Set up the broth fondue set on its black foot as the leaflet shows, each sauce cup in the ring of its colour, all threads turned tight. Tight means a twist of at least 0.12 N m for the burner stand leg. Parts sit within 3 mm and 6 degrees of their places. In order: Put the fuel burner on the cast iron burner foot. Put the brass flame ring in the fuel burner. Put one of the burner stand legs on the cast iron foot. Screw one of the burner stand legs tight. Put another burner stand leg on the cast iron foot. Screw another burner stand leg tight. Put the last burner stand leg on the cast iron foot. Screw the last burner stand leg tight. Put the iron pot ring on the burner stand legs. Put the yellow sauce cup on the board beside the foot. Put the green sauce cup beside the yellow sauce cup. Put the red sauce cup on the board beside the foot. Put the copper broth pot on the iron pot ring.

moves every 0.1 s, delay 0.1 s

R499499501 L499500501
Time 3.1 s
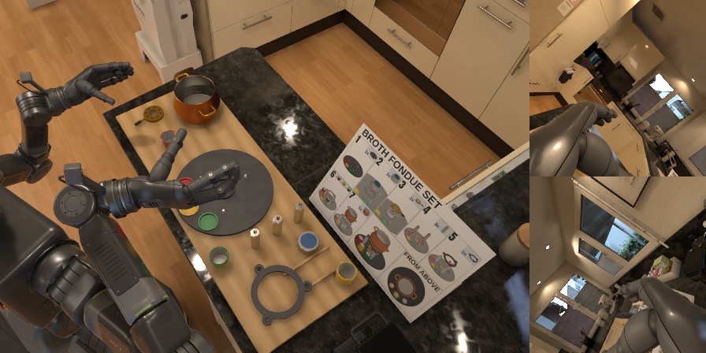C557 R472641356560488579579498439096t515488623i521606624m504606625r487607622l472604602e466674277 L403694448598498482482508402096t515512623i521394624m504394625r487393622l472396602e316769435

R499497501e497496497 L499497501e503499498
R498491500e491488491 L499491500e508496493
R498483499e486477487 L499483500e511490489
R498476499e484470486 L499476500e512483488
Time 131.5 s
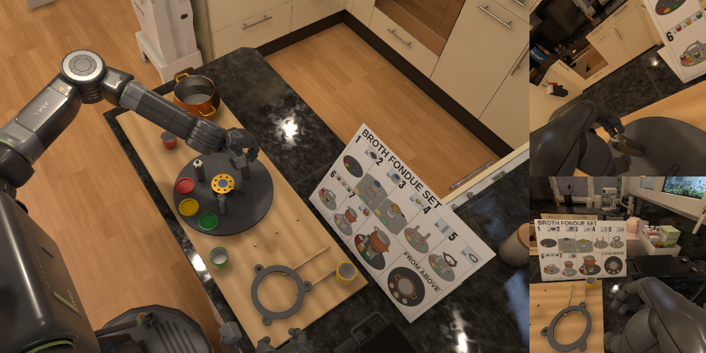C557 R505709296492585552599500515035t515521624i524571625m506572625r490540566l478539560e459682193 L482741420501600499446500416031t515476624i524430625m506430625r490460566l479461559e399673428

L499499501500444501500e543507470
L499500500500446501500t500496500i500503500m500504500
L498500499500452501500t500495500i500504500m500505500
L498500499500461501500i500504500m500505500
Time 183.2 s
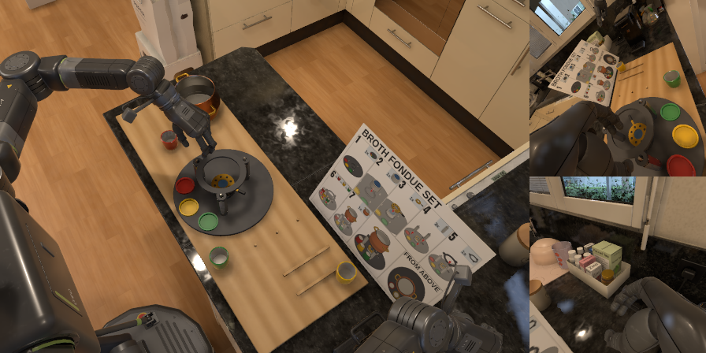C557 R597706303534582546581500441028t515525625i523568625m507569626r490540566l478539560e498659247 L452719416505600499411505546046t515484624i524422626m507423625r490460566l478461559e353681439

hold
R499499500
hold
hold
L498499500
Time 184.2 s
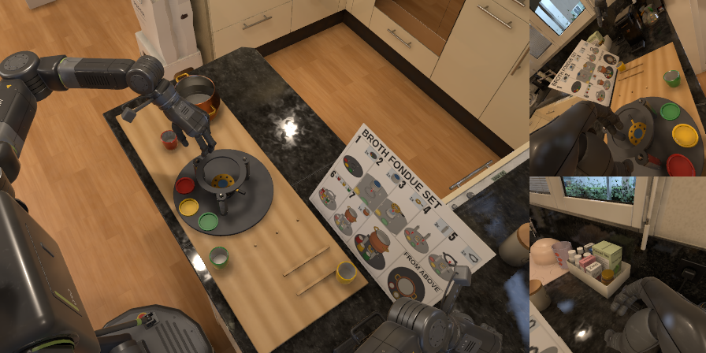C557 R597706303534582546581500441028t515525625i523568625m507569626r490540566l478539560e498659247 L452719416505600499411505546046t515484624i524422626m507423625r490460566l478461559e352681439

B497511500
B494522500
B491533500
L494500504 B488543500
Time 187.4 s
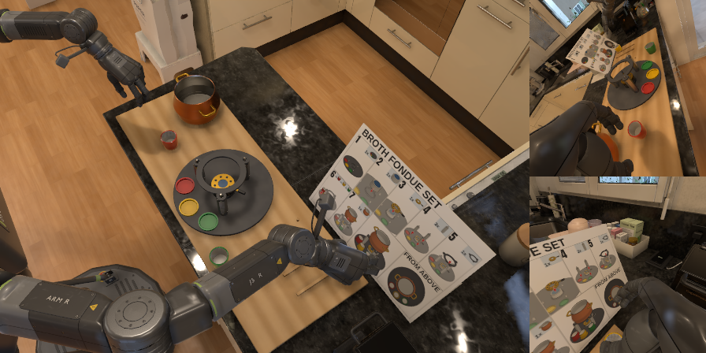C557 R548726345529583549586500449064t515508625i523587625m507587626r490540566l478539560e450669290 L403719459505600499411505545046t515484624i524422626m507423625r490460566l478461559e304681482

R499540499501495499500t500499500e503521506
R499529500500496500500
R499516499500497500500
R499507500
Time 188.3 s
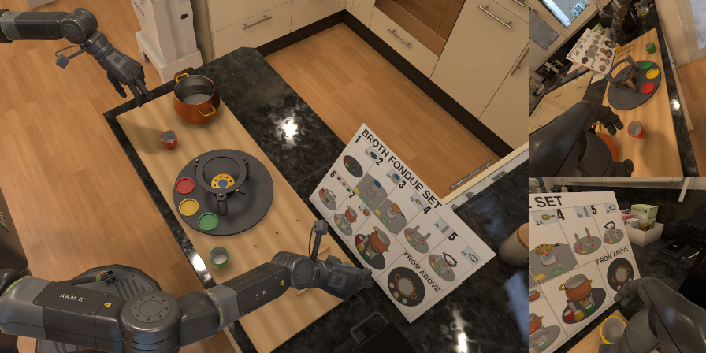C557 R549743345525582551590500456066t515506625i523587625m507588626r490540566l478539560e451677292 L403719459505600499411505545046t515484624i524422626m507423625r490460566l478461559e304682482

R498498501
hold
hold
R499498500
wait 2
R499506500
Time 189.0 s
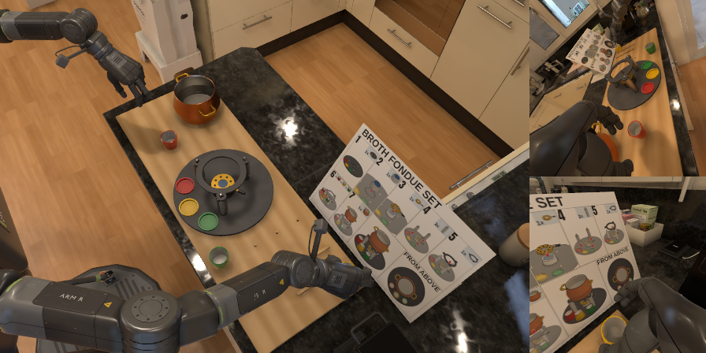C557 R549743346525582551590500456066t515506625i523587625m507588626r490540566l478539560e451677292 L403719459505600499411505545046t515484624i524422626m507423625r490460566l478461559e304682482

R499514499
R499520499
R500520499t500502500i500497500m500497500
R499517499t500507500i500492500m500491500
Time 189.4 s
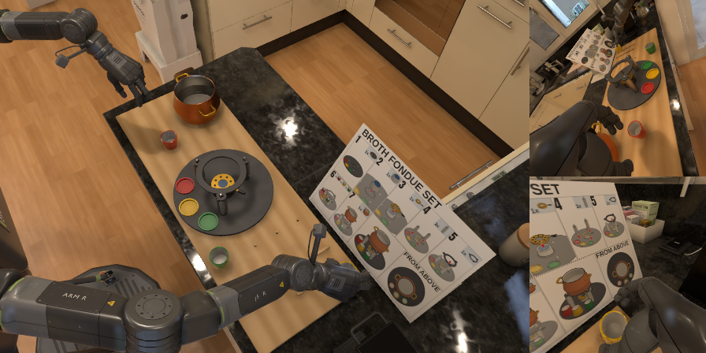C557 R549750346525582551590500456066t515506625i523587625m507587626r490540566l478539560e451681294 L403719459505600499411505545046t515484624i524422626m507423625r490460566l478461559e304682482

R499512499t500511500i500488500m500488500
R499506500t500510500i500489500m500489500
Rt500508500i500495500
Rt500498500i500499500
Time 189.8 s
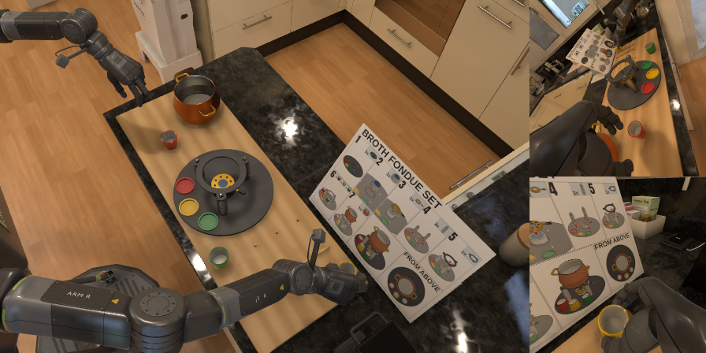C557 R549754345525582551590500456044t515516625i524576626m507575626r490540566l478539560e451683296 L403719459505600499411505545046t515484624i524422626m507423625r490460566l478461559e304682482

Rt500505499i500497500m499497499l501500499
Rt500513498i499493499m499493498r500500497l501500497
Rt501520496i499490498m499491497
Rm500491497r500500497l501500497
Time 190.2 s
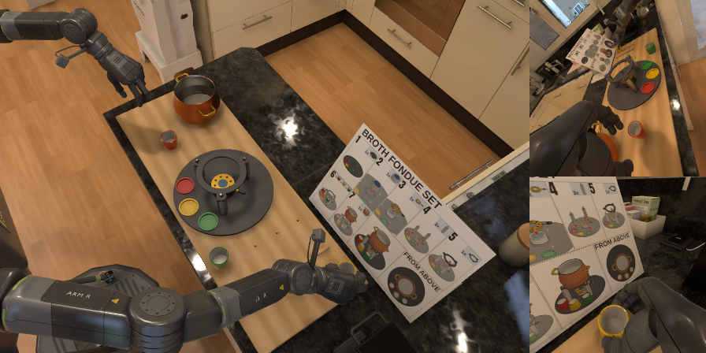C557 R549754345525582551590500456042t515517624i523574625m506574625r490540564l479539558e451683296 L403719459505600499411505545046t515484624i524422626m507423625r490460566l478461559e304682482

Rt501520496i499489498m500489497r500500497l501501497
Rt501518496
R498491499t501517497i499490499m500491498r500500497l500500498
R497479500t501516497i499491499r500500497l500500498e500485495
R487469505500499500500m500492498l500500498
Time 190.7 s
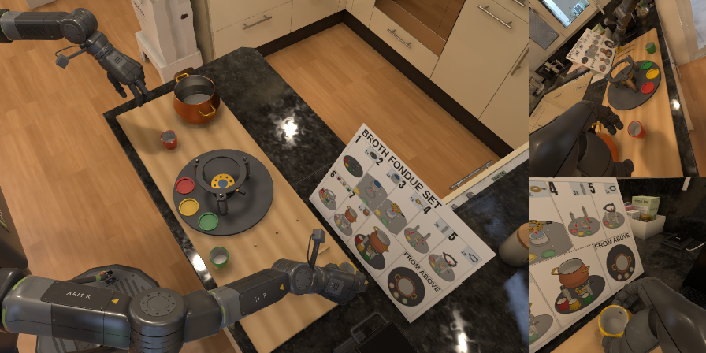C557 R549752345525582551590500456041t515517624i523573626m506573625r490540560l479540554e451681294 L403719459505600499411505545046t515484624i524422626m507423625r490460566l478461559e304681482

R472466512500498500500t501514498i500493498m500493498r500501497l500501498
R459472517500496500500t500513498l500501498
R452477521500495500500t500512499i500494499m500494499
R449483523500495500500r500501499l500501499e493489479
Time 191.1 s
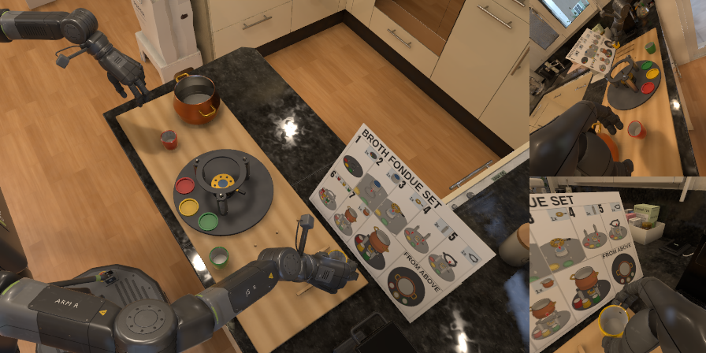C557 R537740350524582552591500459042t515517624i524573625m506573625r490541557l478541552e449672283 L403719459505600499411505545046t515484624i524422626m507423625r490460566l478461559e304681482

R448486524500495500500t501513498i499494499e494491484
R448487524500494500500t501512498r499502499e495492488
R448486524500494501500t501510498i499495499m500495498e496493491
R448486524500495501500e497494494
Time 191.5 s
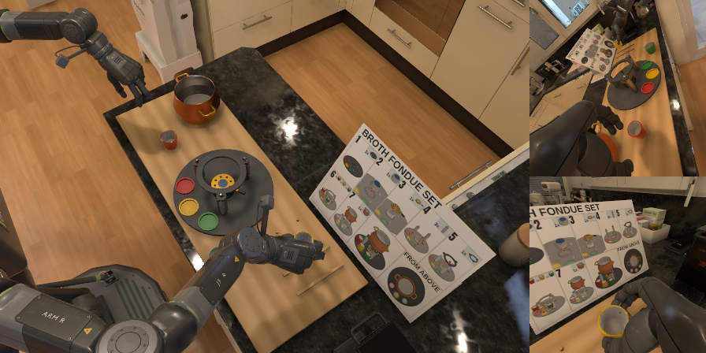C557 R516735360520582553594499466042t515516624i524573625m506573626r490542556l478541551e447669277 L403719459505600499411505545046t515484624i524422626m507423625r490460566l478461559e304681482

R448486524500495500500t501510499e498494496
R448487523500494500500t501514498i499494499m500494499e499495499
R448486523500494501500t501516498i499493499m500493499e501494505
R448487523500495501500t501517498e502492507
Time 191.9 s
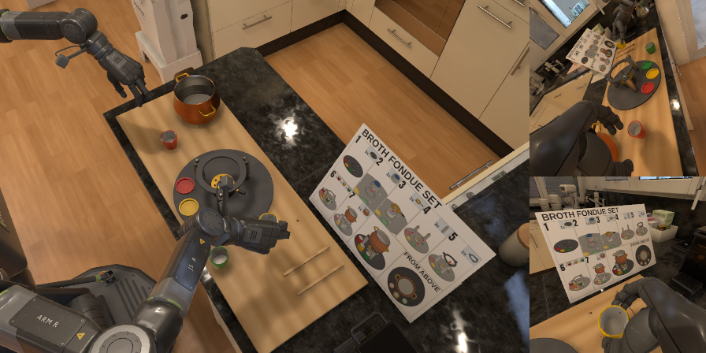C557 R495729370516582555596499473042t515516624i524573625m506573625r490543556l478541551e446667277 L403719459505600499411505545046t515484624i524422626m507423625r490460566l478461559e304681482

R448486524500495500500t501516498m500493498e504492513
R448487524500494500500t501513498e504491516
R449486523500494501500t501511498i499494499m500494498
R448487523500495501500t501510498m500495498
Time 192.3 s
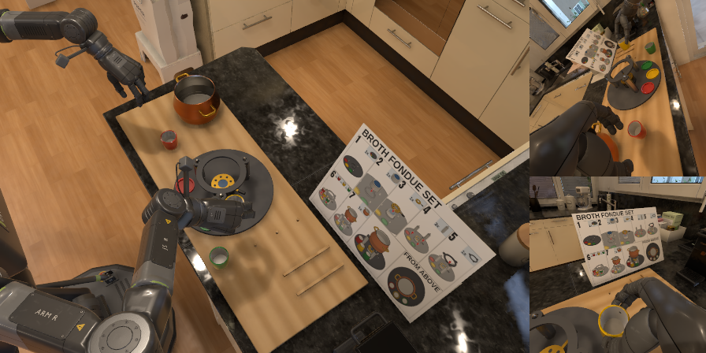C557 R474724379512582556598499480042t515517625i524574625m506573626r490543556l478541551e448663283 L403719459505600499411505545046t515484624i524422626m507423625r490460566l478461559e304682482

R449485523500495500500t501509499i499495499
R450491522500495500500t501511499m500495499e506491533
R450498522500495500500t501514498i500493499m500494499e506493538
R459514518500496500500t501516498
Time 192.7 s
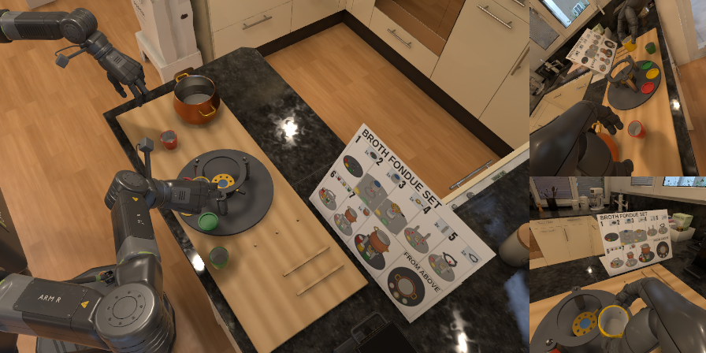C557 R453720389508582556599499486042t515516624i523573625m506573625r490543556l478541551e450660297 L403719459505600499411505545046t515484624i524422626m507423625r490460566l478461559e304681482

R474535511m500493498e508533526
R488548504t500514498i499493499e507553512 Le499500500
R496552499t500512498i499494499m500494498e503558503
R500544498t500511498e500548497
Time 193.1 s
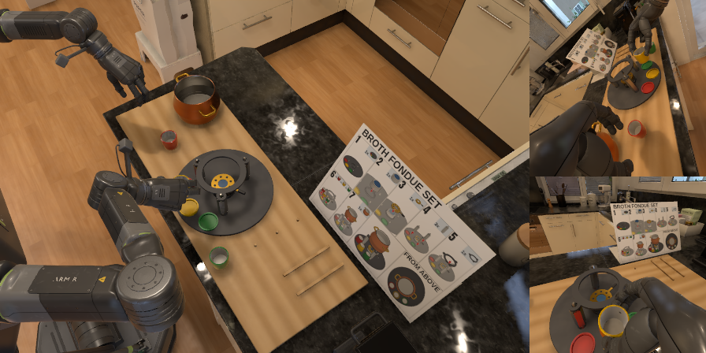C557 R443735393507583556599499489042t515516624i524573625m507573626r490543556l478541551e452677304 L403719459505600499411505545046t515484624i524422626m507423625r490460566l478461559e304681482

R500530497501500500500t500510499i499495499m500495499e498529498
R500516498
R499505499t501512499
Rt501513498
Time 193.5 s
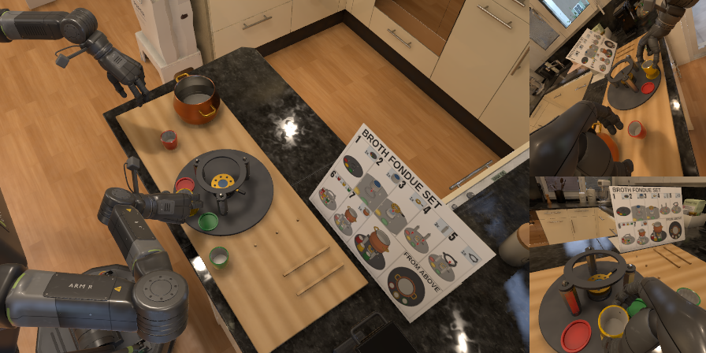C557 R443746393506582557599500489042t515516625i524573625m507573626r490543556l478541551e452685304 L403719459505600499411505545046t515484624i524422626m507423625r490460566l478461559e304681482

Rt501511498
R500499499
hold
Rt501512498i499494499m500494498
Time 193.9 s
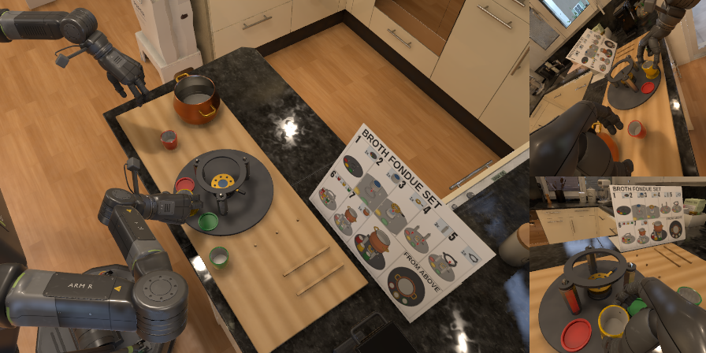C557 R443747393506582557599500489042t515516624i524574625m507573626r490543556l478541551e452685304 L403719459505600499411505545046t515484624i524422626m507423625r490460566l478461559e304681482

Rt501513498
R500500498i499493499
Rt501514498
Rm500493498
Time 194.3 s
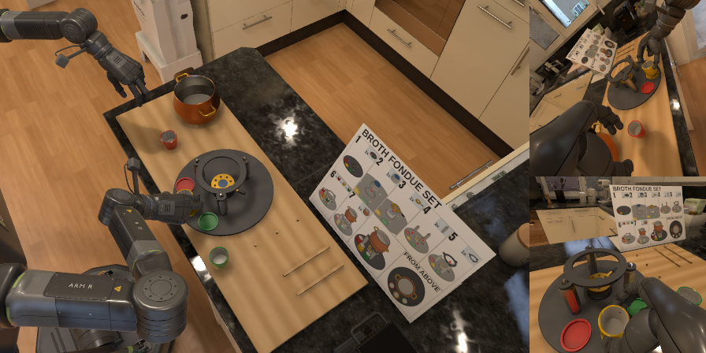C557 R443747393506582557599500489042t515516624i523573625m507573626r490543556l478541551e452685304 L403719459505600499411505545046t515484624i524422626m507423625r490460566l478461559e304681482

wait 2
R502501499499500500500
R503503499498500500500
R502505499
R500507499
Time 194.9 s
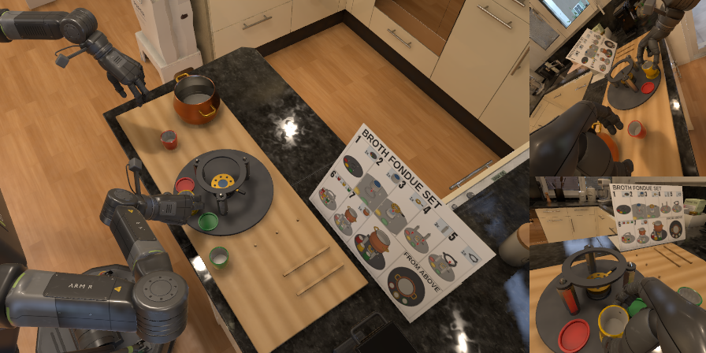C557 R444748393506583555599499489042t515516624i523573625m507573625r490543556l478541551e452686304 L403719459505600499411505545046t515484624i524422626m507423625r490460566l478461559e304681482

R500508499
R500508499e499510498
Re498512496
Rt501510499i500495499m500495499
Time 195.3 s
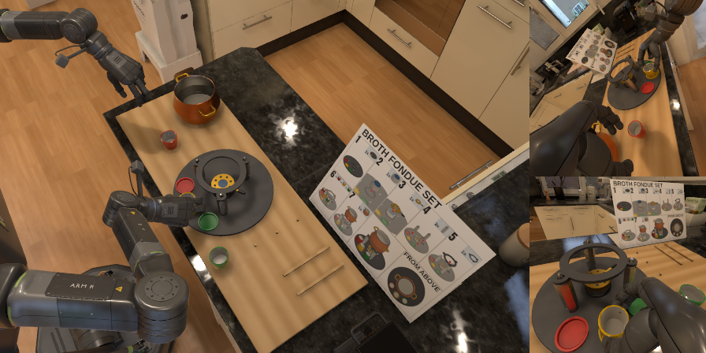C557 R444751393506583555599499489042t516516624i523573625m507573625r490543556l478541551e451689303 L403719459505600499411505545046t515484624i524422626m507423625r490460566l478461559e304681482

R499500498t500503500i500498500m500499500
Rt500499500i500501500m500501500
Ri500502500m500502500
Rt499499500i499502500m500502500
Rt499498500i500502500m500503500
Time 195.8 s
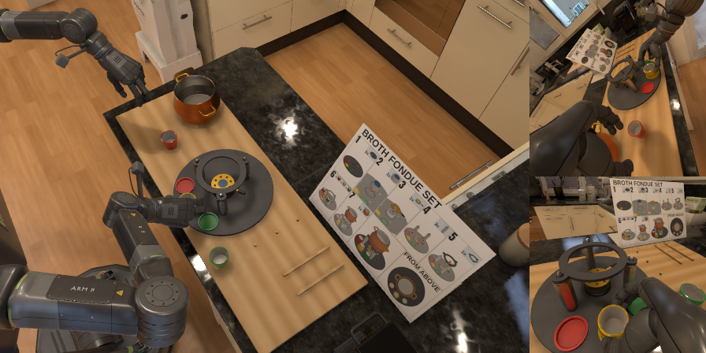C557 R444752393506583555599500489046t516514624i524575625m507575626r490543556l478541551e451690303 L403719459505600499411505545046t515484624i524422626m507423625r490460566l478461559e304681482

Rt499494500i500506500m500507500r500499501l500499501
Rt500493500i500509500m500510500r500499502l501498503
Rt500496500r500498506l501498505
Ri500504500m499504500r500499504l500500504
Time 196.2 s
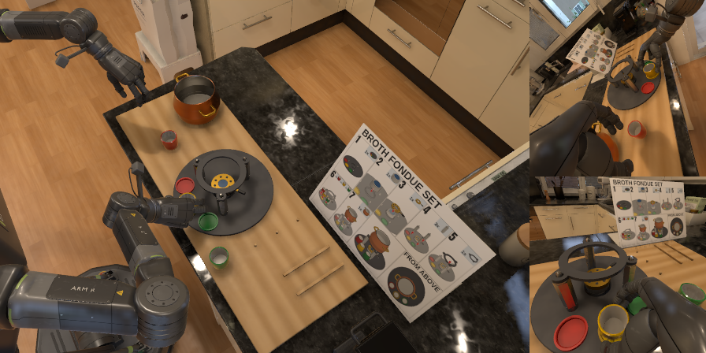C557 R444752393506583555599499489061t515508624i523584626m507584626r490541559l479540554e451690303 L403719459505600499411505545046t515484624i524422626m507423625r490460566l478461559e304681482

Rl500500503
Rr500498503
R500499499r500498503l501500502
Rr500499503
Rl500500502
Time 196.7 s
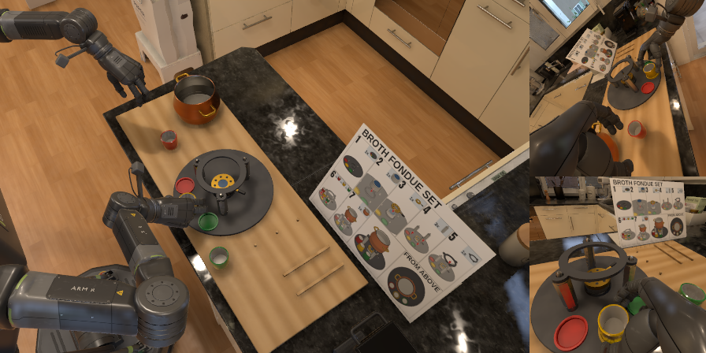C557 R444752393506583555599499489062t515508624i524585626m506585626r490539564l478540557e451690303 L403719459505600499411505545046t515484624i524422626m507423625r490460566l478461559e304681482

Rr500501501
Rr500501501
Rr500501501l501500501
R500492498
R501481497r500500501
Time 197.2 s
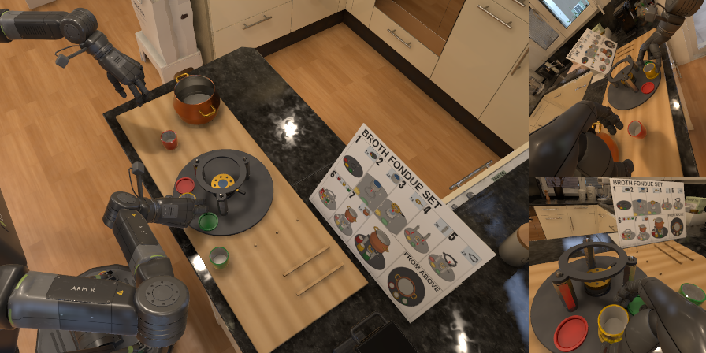C557 R444751393506583555599500489062t515508624i524585626m506585626r490540566l479540559e451690303 L403719459505600499411505545046t515484624i524422626m507423625r490460566l478461559e304681482

R506475488500499500500t500498500i500503500m500502500
R515477474500497500500
R523485461501495500500i500502500
R526493455501494500500e484485434
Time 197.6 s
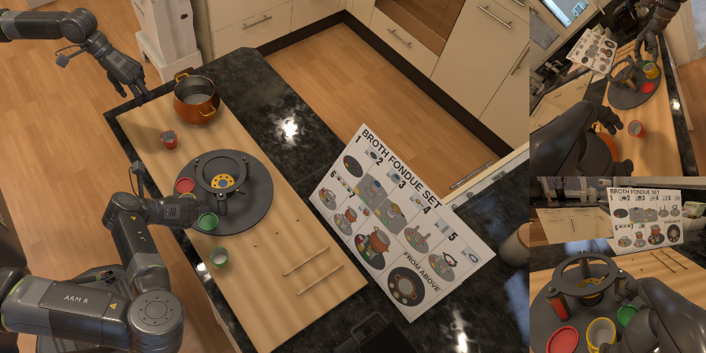C557 R450742384504583555600499493065t515507624i524587626m506587626r490540566l479540560e450684288 L403719459505600499411505545046t515484624i524422626m507423625r490460566l478461559e304681482

R527499452501494500500
R528501453501494500500
R527501454501494500500
R525501457501494500500
